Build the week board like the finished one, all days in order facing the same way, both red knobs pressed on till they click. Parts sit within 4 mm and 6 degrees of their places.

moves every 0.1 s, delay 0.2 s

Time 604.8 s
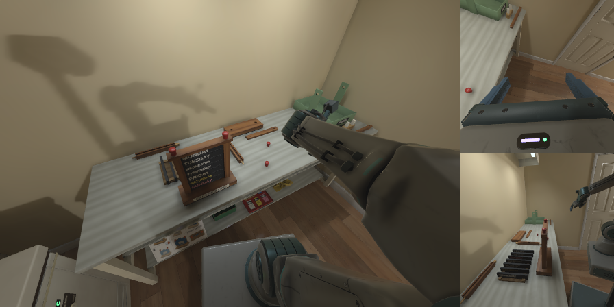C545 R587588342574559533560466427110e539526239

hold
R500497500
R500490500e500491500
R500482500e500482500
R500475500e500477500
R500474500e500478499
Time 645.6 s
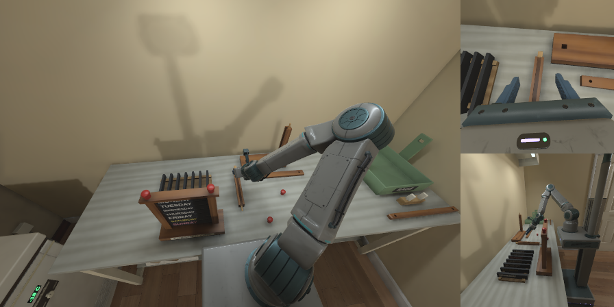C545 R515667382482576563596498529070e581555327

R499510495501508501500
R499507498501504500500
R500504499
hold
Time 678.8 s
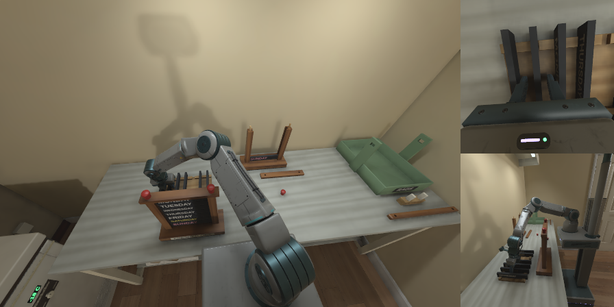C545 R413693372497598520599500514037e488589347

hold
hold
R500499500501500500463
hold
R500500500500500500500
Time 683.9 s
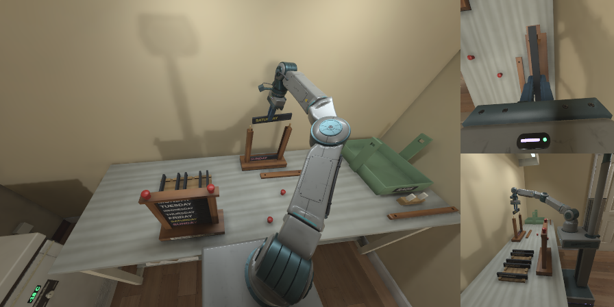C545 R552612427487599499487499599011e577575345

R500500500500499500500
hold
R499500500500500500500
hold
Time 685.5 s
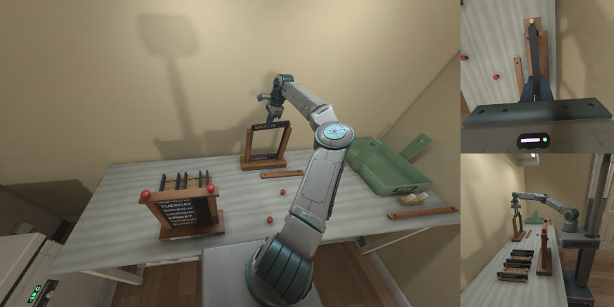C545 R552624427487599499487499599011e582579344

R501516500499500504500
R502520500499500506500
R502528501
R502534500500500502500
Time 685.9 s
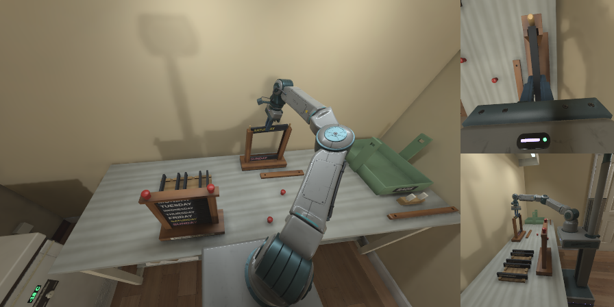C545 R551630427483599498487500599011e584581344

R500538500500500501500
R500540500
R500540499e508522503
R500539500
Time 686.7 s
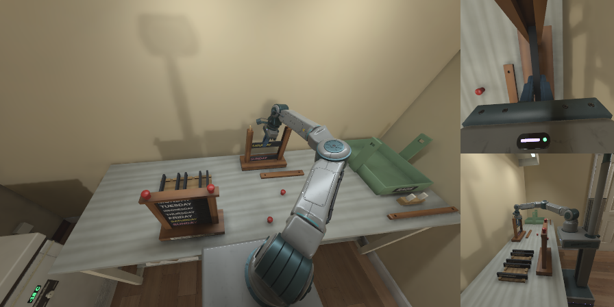C545 R552660427480598498487500599011e590597345

R500532500
R500524500
R500515500
R500509500
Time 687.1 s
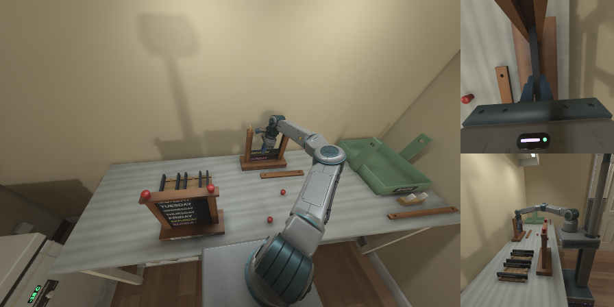C545 R552675427479598498487500599011e591604346

R500504500
R500501500
hold
hold
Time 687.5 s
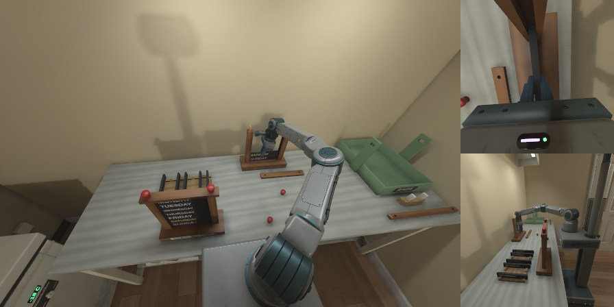C545 R552678427479598498487500599011e591607347

R500500500500500500526
hold
hold
hold
hold
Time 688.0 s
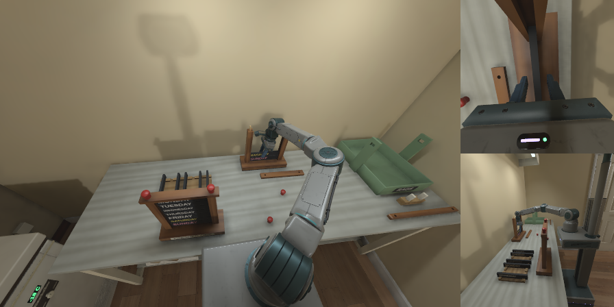C545 R552678427479598498487499599037e591607347

hold
R500492500
R500482500
R500466500
R500455499
R500447499500502500500
R500446497499505500500
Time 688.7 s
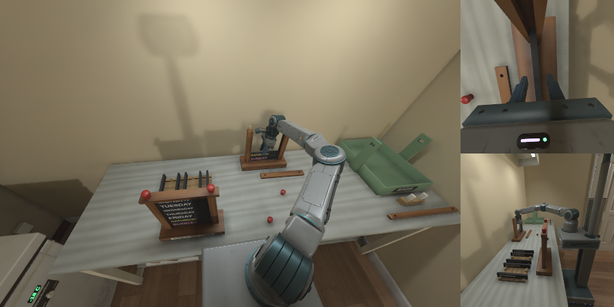C545 R552671427479598498487500599037e591603346

R500449493499510499500
R498453488499514498500
R496458480499517498500
R493462474498519499500e510470477
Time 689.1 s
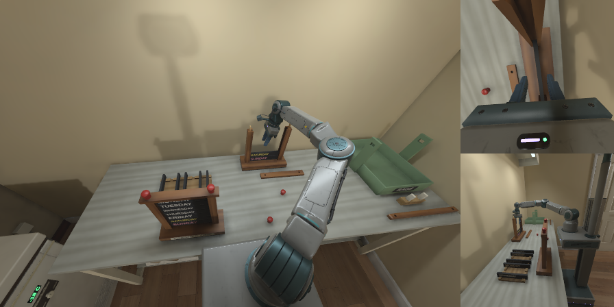C545 R552650426480598499494500600037e591591343

R490464471499520499500
R486466470499520499500
R481466470499520499500
R477468471499520499500
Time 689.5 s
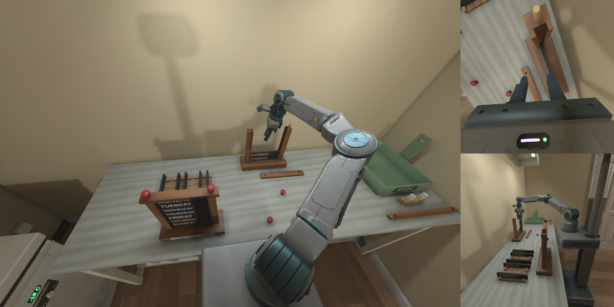C545 R549634416482598502520501598037e594578334

R473470472500520499500
R469473472501521498500
R464475472501521498500
R460478473502520499500
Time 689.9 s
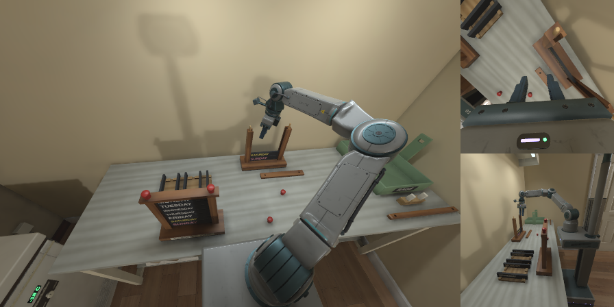C545 R540621404485599507547501588037e593563324

R456482475502519499500
R453486476503519499500
R449492478504519499500
R448498481505518499500
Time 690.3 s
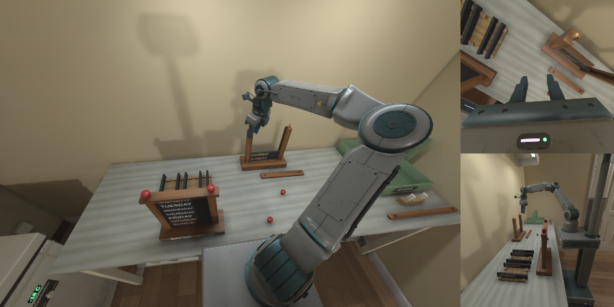C545 R525613393491599513570497571037e584548315

R447506484505517500500
R448512488505515500500
R449520492506514500500
R452527496507513501500e462497515
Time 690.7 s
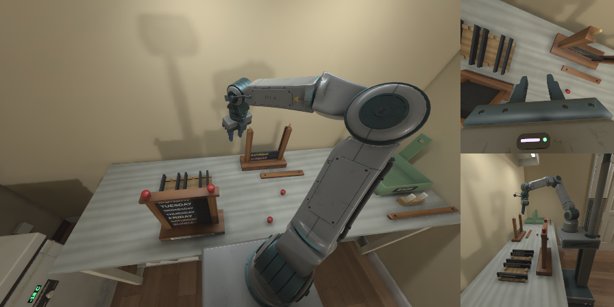C545 R504612384496598521586492551037e568537311

R456535500507512502500
R461540504507510502500
R466544508507509503500
R470548510507508504500
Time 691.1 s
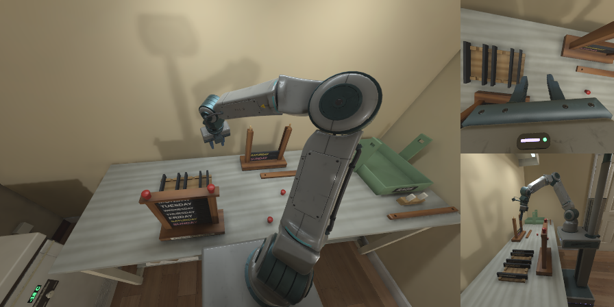C545 R485622382500595530594489533037e552535317

R477551513507507504500
R481553515506506505500e476524531
R485554516506505506500e480527532
R489553516505504506500
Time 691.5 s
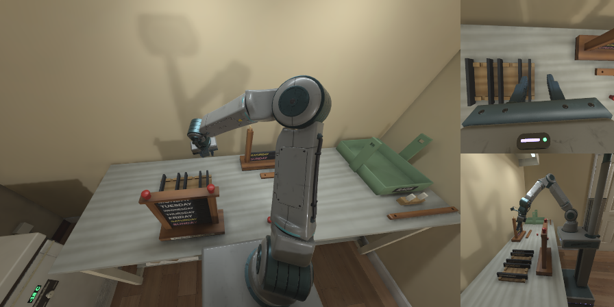C545 R472641386500592539597491521037e538541328

R493548514504503505500
R495540510503502504500
R498527506
R499514503
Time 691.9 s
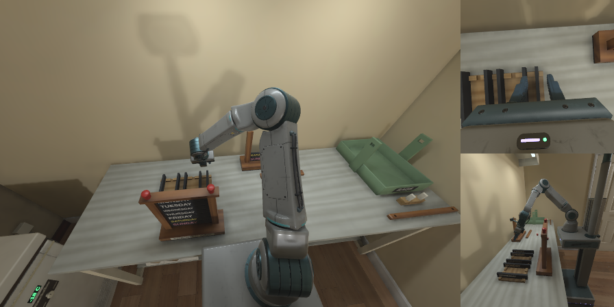C545 R467662391495589545599498515037e530552339

R500505502
hold
R501500500
hold
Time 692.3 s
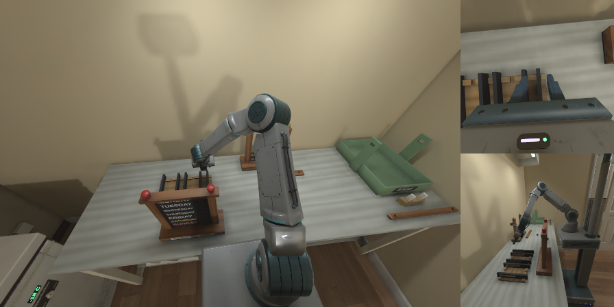C545 R466670393494588546599499514037e528557343

R500501500
R500506500
R500514500
R500526500
R500535500e496525517
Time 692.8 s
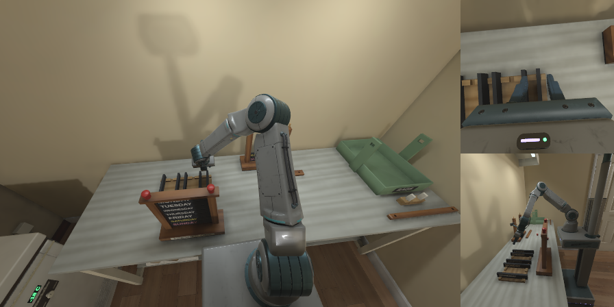C545 R466671393494588546599499514037e528557344

R500538500
R501535500
R500528500
R500522499
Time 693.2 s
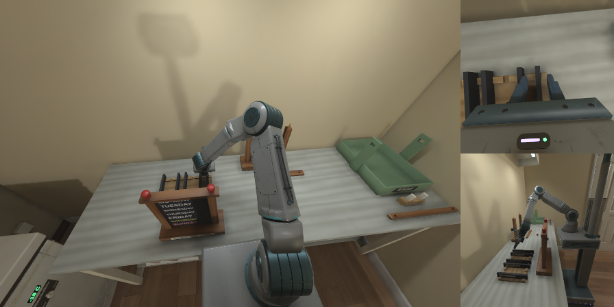C545 R466683393494589546599500514037e526566350

R501514500
R501507500
R500502500
hold
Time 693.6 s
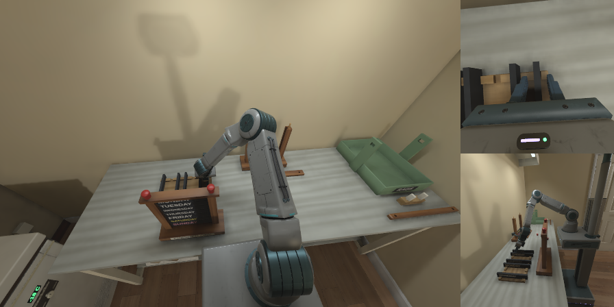C545 R466693393494588546599499514037e524573354

hold
hold
R500500500500500501463
hold
R500500500500500500500
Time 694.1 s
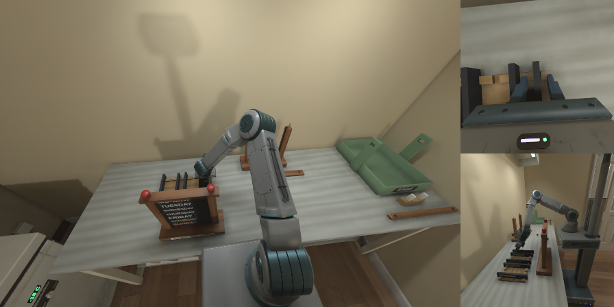C545 R466693393494588546599500514037e524573354

hold
hold
hold
hold
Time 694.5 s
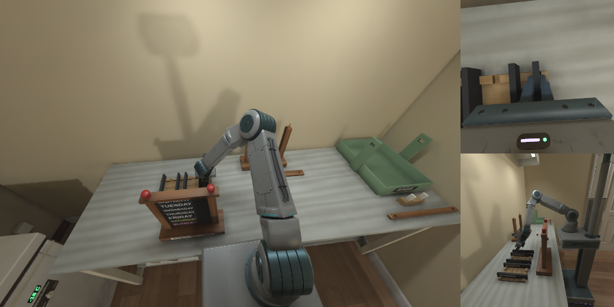C545 R466693393493588546599500514011e524573354

hold
R500495500
R500488500
R501478500
R501471500500499501500
R502464500501497503500
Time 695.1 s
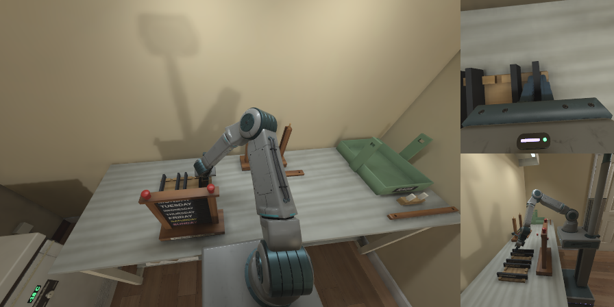C545 R466690393493588546599500514011e524572353

R504459499502495506500
R508454499504492509500e533467478
R510452499506489512500
R512451500507487513500
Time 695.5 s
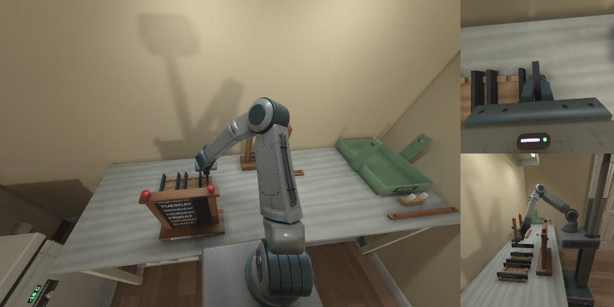C545 R467675393486587548598505519011e529561347

R513451501507485512500
R514451502507484511500
R515452503508484510500
R517453504508484509500
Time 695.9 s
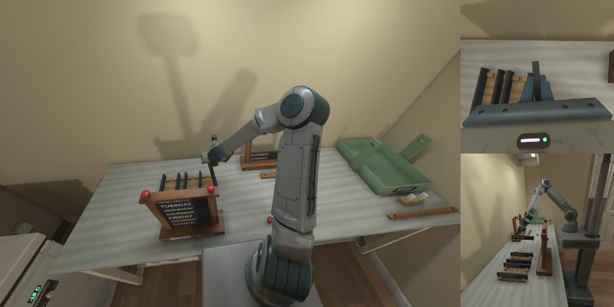C545 R472656393463578550590518539011e546549336

R518454504509483508500
R519455505509482506500
R520456506509482505500
R521458508509482503500
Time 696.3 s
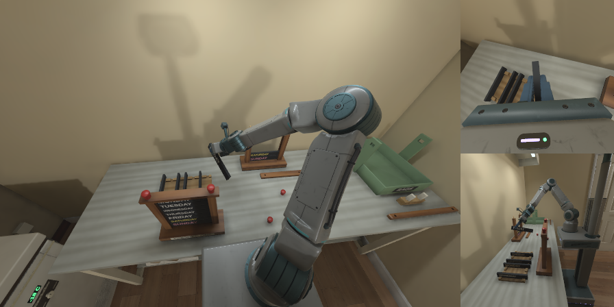C545 R479637394442567547576523561011e565544325

R522460509509482502500
R524462510508482500500
R526464511508482498500
R528467512508481497500
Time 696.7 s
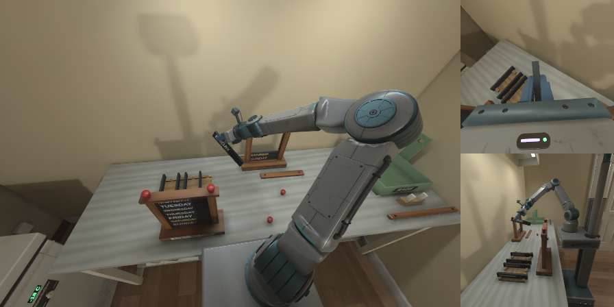C545 R487620397429559538557517580011e576543315

R529470514507482495500
R532474516506482493500e504506506
R532477516506483492500
R535482518505483490500
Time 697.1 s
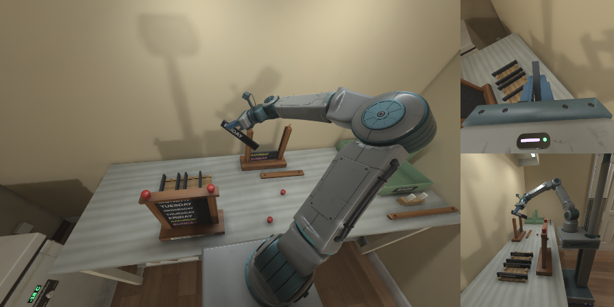C545 R499607403424560525535505594011e578542312

R537486520504484489500
R538492522503485487500
R539498523501487485500
R540505523500488484500
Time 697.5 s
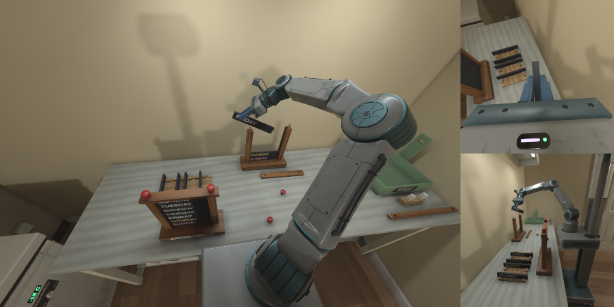C545 R514599411428569512512495599011e578546318

R538512523498489483500
R535521521497491483500e487526535
R530526518496493483500e487526530
R521528511496495486500
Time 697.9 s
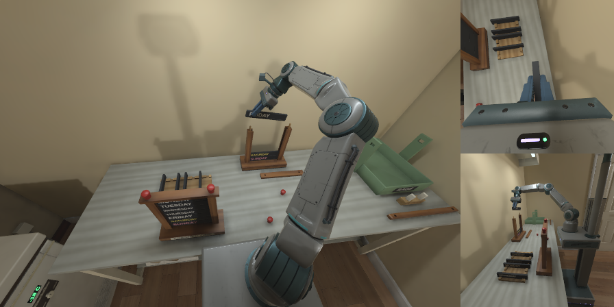C545 R530602420444583501494495600011e573554331

R512525506497497490500
R505518503
R502510501
hold
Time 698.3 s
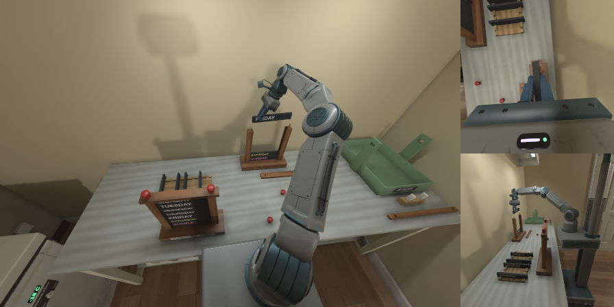C545 R538612425460591494487501599011e569562341

hold
R499500500
hold
hold
R500507499
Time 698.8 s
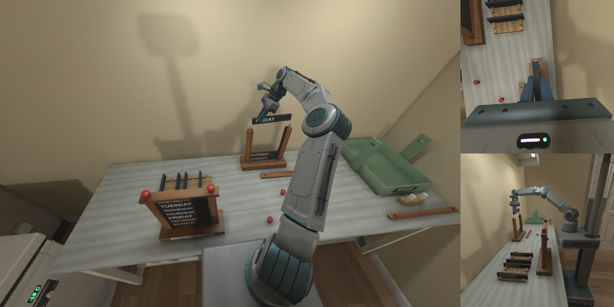C545 R538614425460591494487501599011e569563341

R500514499
R501519500
R501519500
R500516500500500499500
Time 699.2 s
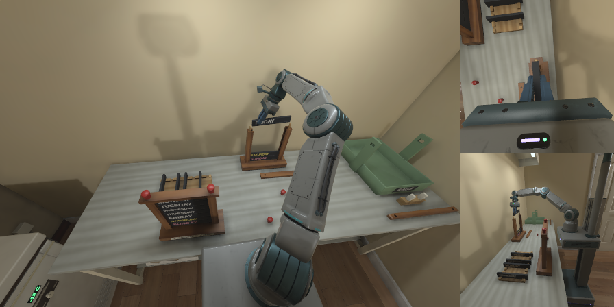C545 R538617425460591494487501599011e570563341

R499512500
R498509500
R498509500
R499510499
